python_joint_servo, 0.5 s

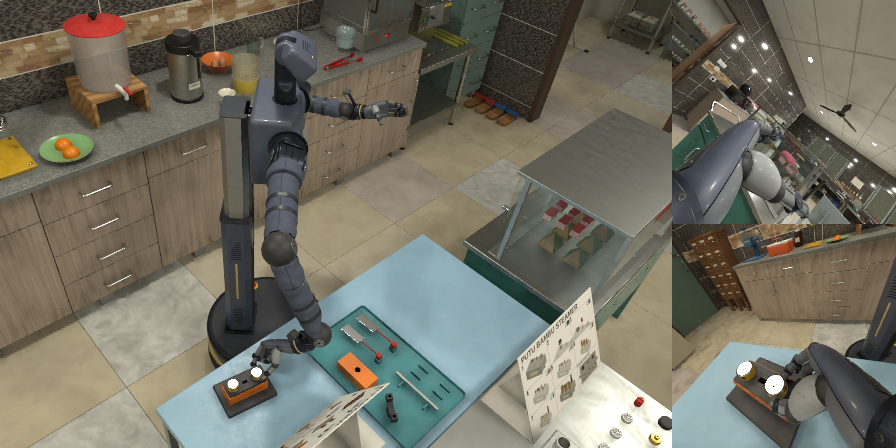R joints -19 86 -45 79 -94 78 56, 24 -660 848, -46 -58 -67, -72 69 -9, 15, tips 15 24 125, 16 65 125, 7 43 65, -10 41 58, -21 38 54. L joints -32 53 17 120 23 19 109, 463 315 1169, 50 -86 9, -80 -50 -33, 96, tips 15 12 123, 21 -106 124, 4 -106 125, -13 -107 122, -28 -104 102. Torso joints 795. Base. Camera 115 -1612 2308, 7 74 -67, 100 -1 9
right.servo_j([-0.339, 1.499, -0.793, 1.386, -1.638, 1.359, 0.986])
right.gripper.move(0.015)
right.move_thumb(0.015, 0.024, 0.125)
right.move_index(0.016, 0.065, 0.125)
right.move_middle(0.007, 0.043, 0.065)
right.move_ring(-0.010, 0.041, 0.058)
right.move_little(-0.021, 0.038, 0.054)
left.servo_j([-0.563, 0.922, 0.300, 2.096, 0.398, 0.327, 1.904])
left.gripper.move(0.096)
left.move_thumb(0.015, 0.012, 0.123)
left.move_index(0.021, -0.106, 0.124)
left.move_middle(0.004, -0.106, 0.125)
left.move_ring(-0.013, -0.107, 0.122)
left.move_little(-0.028, -0.104, 0.102)
torso.move(0.795)
base.move(0.000, 0.000, 0.000)

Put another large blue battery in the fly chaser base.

right.servo_j([-0.343, 1.506, -0.795, 1.392, -1.633, 1.351, 0.987])
right.gripper.move(0.001)
right.move_thumb(0.016, 0.042, 0.120)
right.move_index(0.018, 0.049, 0.120)
right.move_ring(-0.010, 0.042, 0.058)
left.servo_j([-0.563, 0.922, 0.301, 2.097, 0.399, 0.326, 1.904])
